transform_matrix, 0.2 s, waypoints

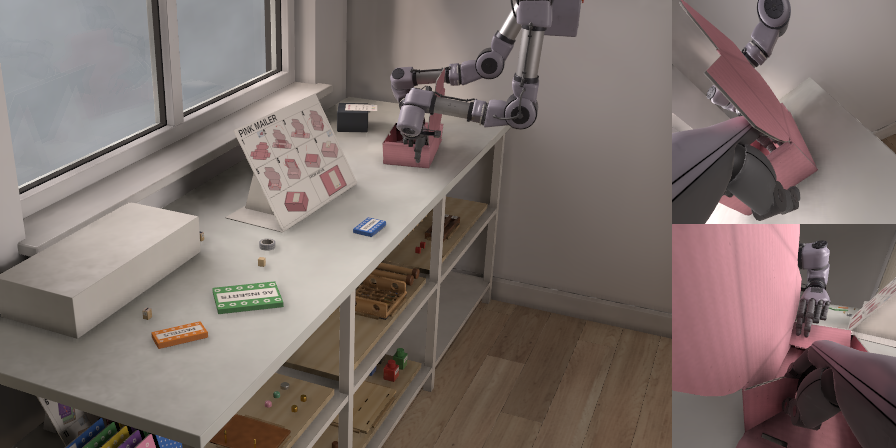R 359 -113 807, -53 11 -84, 0 99 13, 0, tips 5 45 120, 21 48 121, 5 59 125, -11 48 119, -30 54 110. L 357 101 832, 2 -27 -96, -4 96 -27, 60, tips 15 -24 123, 25 -98 124, 5 -99 123, -11 -41 63, -27 -38 57. Base. Camera -44 2796 1793, 22 -89 -41, -97 -24 1
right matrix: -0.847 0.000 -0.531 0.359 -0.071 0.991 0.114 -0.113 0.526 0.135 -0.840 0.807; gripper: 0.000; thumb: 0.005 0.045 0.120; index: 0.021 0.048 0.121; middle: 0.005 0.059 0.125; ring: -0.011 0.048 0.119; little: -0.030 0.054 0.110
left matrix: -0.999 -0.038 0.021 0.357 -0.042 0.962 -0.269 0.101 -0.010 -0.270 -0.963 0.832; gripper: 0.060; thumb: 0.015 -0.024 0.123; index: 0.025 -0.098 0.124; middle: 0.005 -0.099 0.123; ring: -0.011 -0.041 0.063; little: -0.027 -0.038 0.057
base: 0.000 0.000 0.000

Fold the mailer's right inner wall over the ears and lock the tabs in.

right matrix: -0.847 0.002 -0.531 0.357 -0.073 0.990 0.119 -0.111 0.526 0.139 -0.839 0.806; thumb: 0.019 0.075 0.104; index: 0.020 0.035 0.114; middle: 0.005 0.046 0.119
left matrix: -0.999 -0.044 0.009 0.353 -0.045 0.980 -0.196 0.111 -0.001 -0.196 -0.981 0.812; gripper: 0.046; index: 0.024 -0.083 0.125; middle: 0.005 -0.087 0.125
